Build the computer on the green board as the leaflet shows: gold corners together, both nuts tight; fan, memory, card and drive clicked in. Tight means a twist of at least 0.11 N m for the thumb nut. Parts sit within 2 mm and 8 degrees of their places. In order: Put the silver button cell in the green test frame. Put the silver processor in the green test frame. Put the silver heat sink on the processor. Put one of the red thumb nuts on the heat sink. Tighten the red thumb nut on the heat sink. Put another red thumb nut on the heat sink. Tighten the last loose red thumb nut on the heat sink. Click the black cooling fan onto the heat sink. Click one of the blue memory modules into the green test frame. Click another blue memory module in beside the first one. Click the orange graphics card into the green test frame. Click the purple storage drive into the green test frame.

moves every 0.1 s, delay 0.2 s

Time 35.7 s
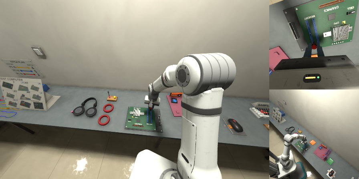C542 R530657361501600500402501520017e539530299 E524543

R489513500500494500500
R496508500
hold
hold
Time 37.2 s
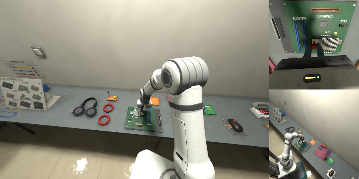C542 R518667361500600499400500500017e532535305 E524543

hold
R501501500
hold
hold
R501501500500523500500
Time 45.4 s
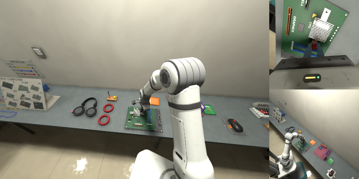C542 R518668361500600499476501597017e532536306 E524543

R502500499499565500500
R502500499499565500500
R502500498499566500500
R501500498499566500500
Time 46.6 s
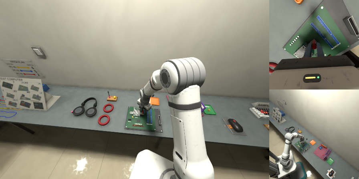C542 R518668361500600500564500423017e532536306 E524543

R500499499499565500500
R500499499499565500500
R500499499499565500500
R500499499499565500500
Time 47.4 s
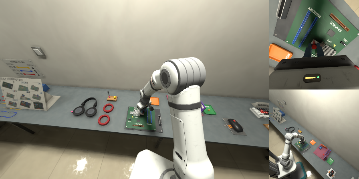C542 R518668361500600500411500455017e532536306 E524543

hold
R501499500500500500510
R501499500500500500507
hold
hold
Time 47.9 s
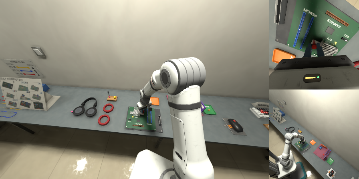C542 R518668361500600500409500458018e532536306 E524543

R499500500500486500500
R500500499500462500500
R500500499500444500500
R500500500500437500500
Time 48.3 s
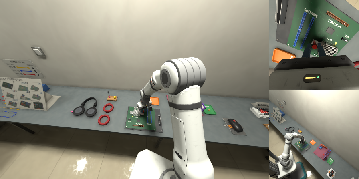C542 R519668361500600500412500452024e532536306 E524543

R500500500500436500500
R500500500500435500500
R500500500501436500500
R500500500501436500500
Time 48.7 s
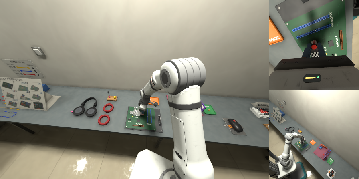C542 R518668361500600499486499401024e532536306 E524543

R500500500500436500500
R500499500500435500500
R500500500500435500500
R500500499501436500500
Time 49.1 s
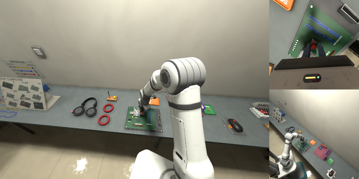C542 R518668361500600499569500427024e532536306 E524543

R500500500501436500500
R500499500500436500500
R500499500500435500500
R500500500500435500500
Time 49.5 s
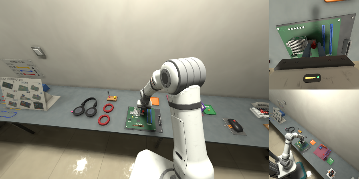C542 R518668361499600500600501508024e532536306 E524543

R500500500501436500500
R500500500501436500500
R500500499501436500500
R500500499500435500500
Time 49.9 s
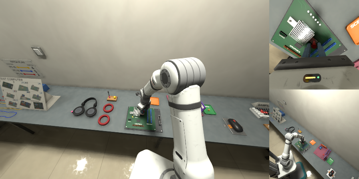C542 R518668361499600499564501576024e532536306 E524543

R500500500500435500500
R500500500501436500500
R500500500501436500500
R500499500501436500500
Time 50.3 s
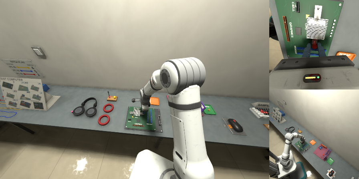C542 R518668361500600499469501595024e532536306 E524543

R500499500501436500500
R500500500501436500500
R500500500500449500476
R500500500500472500500
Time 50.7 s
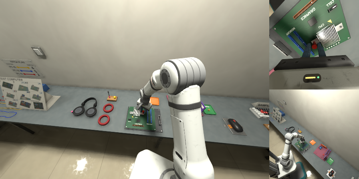C542 R518668361500600499411500546024e532536306 E524543

hold
hold
R501500500500514500500
R501500500500538500500
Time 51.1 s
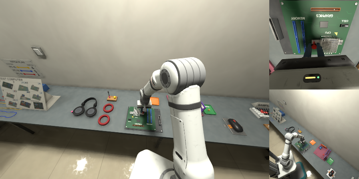C542 R518668361500600499400500501017e532536306 E524543

R501500500499557500500
R501500500499564500500
R501500500499565500500
R502500499500566500500
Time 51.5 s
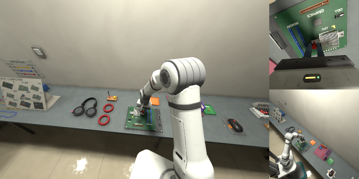C542 R518668361500600499409500542017e532536306 E524543

R502500499499566500500
R502500499499566500500
R502500499499566500500
R502500499499566499500
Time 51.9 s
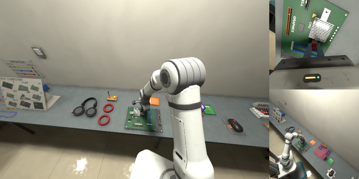C542 R518668361499600499487501599017e532536306 E524543

R502500499499565500500
R502500498498565500500
R502500498498566500500
R501500498498566500500
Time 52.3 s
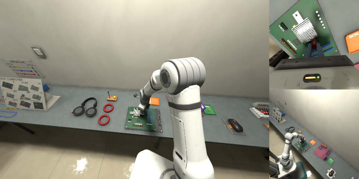C542 R518668361499600500569500572017e532536306 E524543

R501500498499566500500
R501500498499565500500
R501500498499565501500
R501500498499566501500
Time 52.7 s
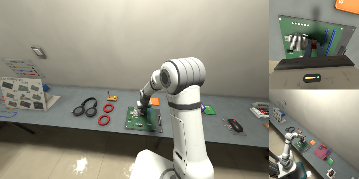C542 R518668361500600500600500502017e532536306 E524543

R501500498499566501500
R501500498499566501500
R500500499499566501500
R500500499499566501500
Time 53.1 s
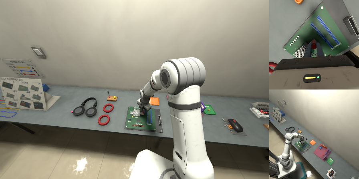C542 R518668361500600500555500416017e532536306 E524543

R500500499499565500500
R500500499499565500500
R500500499499564500500
R500500499499564500500
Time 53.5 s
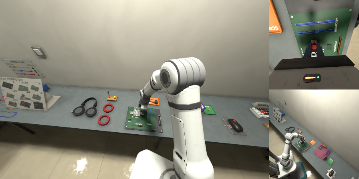C542 R518668361500600500468500405017e532536306 E524543

R501500499499551500500
R501500499499528500500
hold
hold
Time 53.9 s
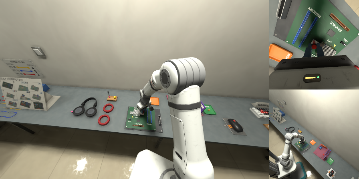C542 R518668361500600500411500455017e532536306 E524543

hold
R501500499500499500510
R501500499500499500507
hold
hold
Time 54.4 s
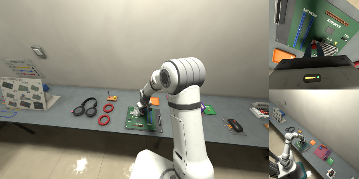C542 R518668361500600500409500458017e532536306 E524543

R500500501500488500500
R500500501500468500500
R500500500500451500500
R499500500500445500500
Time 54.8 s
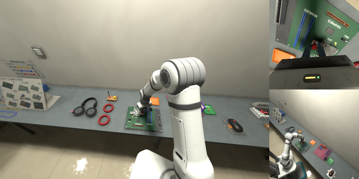C542 R519669361500600500412500453024e532536306 E524543

R499500500500444500500
R500500500500444500500
R500500500500443500500
R500499499500443500500
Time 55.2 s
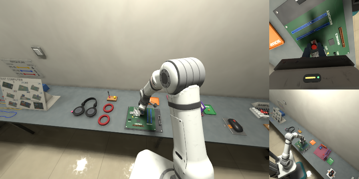C542 R518669361500600499465499406024e532536306 E524543

R500499500501444500500
R500500500501444501500
R500500500500444500500
R500500500500444500500
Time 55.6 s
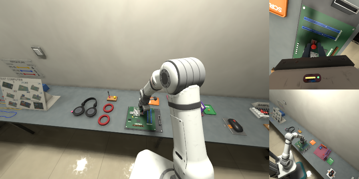C542 R518668361500600499541500409024e532536306 E524543

R500500500500444500500
R501500499500444500500
R500500500500455500476
R500499500500476500500
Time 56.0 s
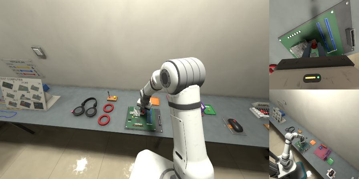C542 R518669361499600499593500464024e532536306 E524543

hold
hold
hold
hold
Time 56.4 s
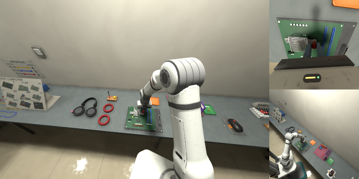C542 R518669361499600499600501505018e532536306 E524543

R501500500500512500500
R501500500500534500500
R501500500500552500500
R501500500500559500500
